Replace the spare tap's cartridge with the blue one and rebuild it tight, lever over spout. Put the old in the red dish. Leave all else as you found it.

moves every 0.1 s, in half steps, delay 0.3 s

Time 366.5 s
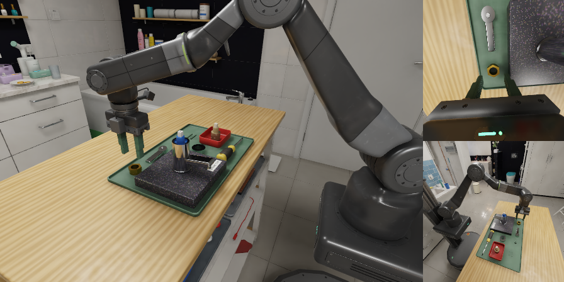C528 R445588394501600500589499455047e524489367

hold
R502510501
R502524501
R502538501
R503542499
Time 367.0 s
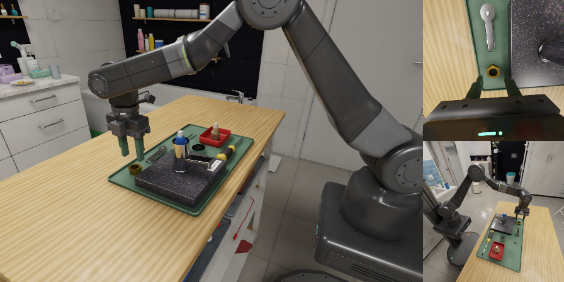C528 R445590394500600500589500455047e524490367

R503534499
R503522499
R502510501
hold
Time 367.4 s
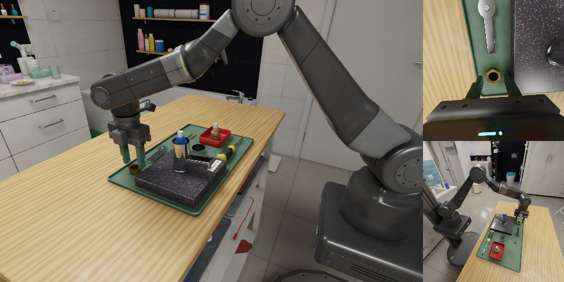C528 R445598394500600500589500455047e521493368

hold
R503498499500500500460
R503498499500500500460
R503498499500500500460
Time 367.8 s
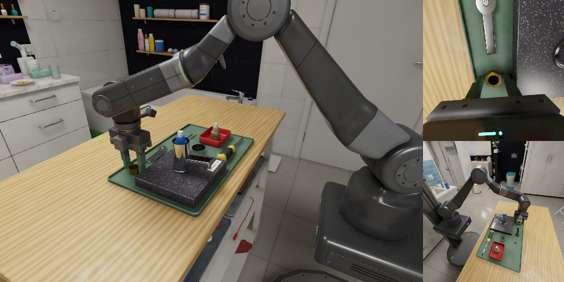C528 R445600394500600500589500455047e520494368

R502498501499500502461
hold
R502498501500500500500
hold
hold
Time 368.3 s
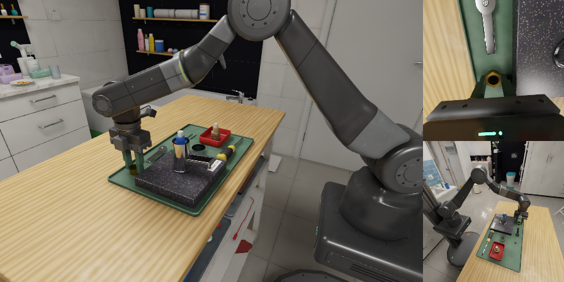C528 R445600394500600500589500455033e520494368

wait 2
R503480499
R503458499
R504426500
R506400502500496500500
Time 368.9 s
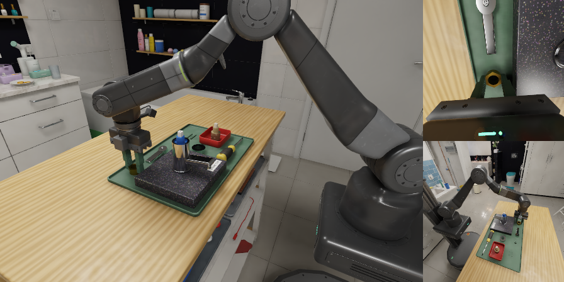C528 R445600394500600500589500455033e521493368

R514382500500484500500
R527382498500468500500
R546392494500444500500
R565408494500420500500
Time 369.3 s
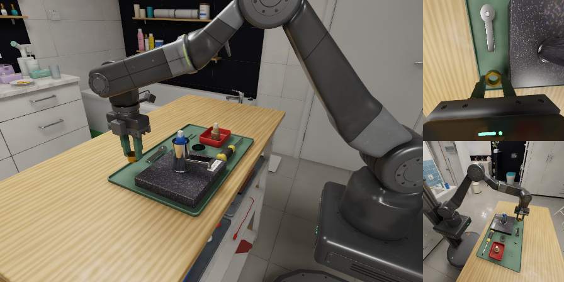C528 R446583394500600500590500457033e528485367

R579434491500402500500
R585460490500394500500
R586482491501394498500
R584494491501396498500
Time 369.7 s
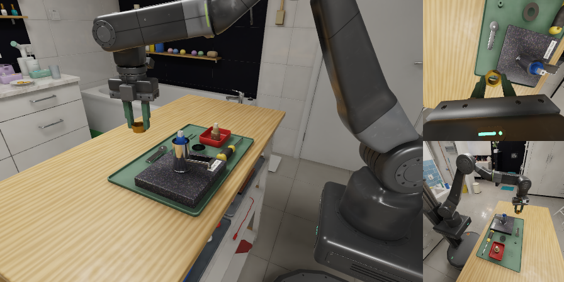C528 R454563393500600500600500494033e539476365

R571500493500410500500
R556504493500430500500
R535512496500456500500
R515520498500480500500
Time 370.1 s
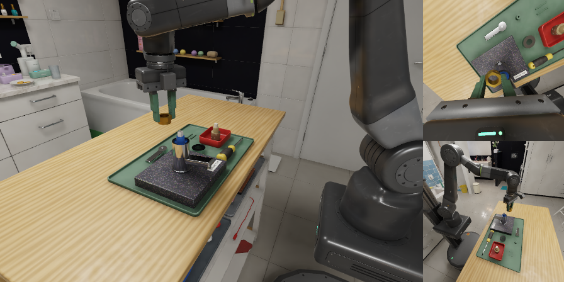C528 R474558391500600500569500573033e558464363

R507514500498494499500
R503504499
R503498499500500500500
hold
